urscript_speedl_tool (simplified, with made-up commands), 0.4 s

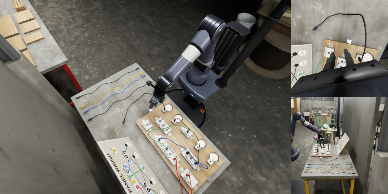R 67 855 435, -23 97 -8, 44 17 88, 31. Base. Camera 1008, 2 87 50, 100 -3 0

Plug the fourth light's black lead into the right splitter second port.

speedl(in_tool([0.118, -0.101, 0.039, 0.01, -0.57, 1.05]), a=5)
rq_move(184)
set_base([0.000, 0.000, 0.000])
